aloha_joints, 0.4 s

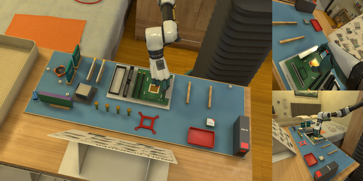R joints 2 55 91 67 -60 -23, 434 -486 84, -5 -2 -100, 93 36 -5, 55, tips 15 12 124, 23 82 126, 6 82 125, -10 40 66, -21 39 59. Torso joints 454. Base. Camera 1170 -627 1113, -55 3 -83, -2 100 5
[0.027, 0.952, 1.595, 1.171, -1.055, -0.403, 0.57, 0.015, 0.012, 0.124, 0.023, 0.082, 0.126, 0.006, 0.082, 0.125, -0.010, 0.040, 0.066, -0.021, 0.039, 0.059, 0.454, 0.000, 0.000, 0.000]

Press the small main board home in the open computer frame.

[-0.076, 0.939, 1.650, 0.920, -0.916, 0.018, 0.58, 0.015, 0.011, 0.124, 0.023, 0.082, 0.126, 0.006, 0.082, 0.125, -0.010, 0.040, 0.066, -0.021, 0.039, 0.059, 0.454, 0.000, 0.000, 0.000]
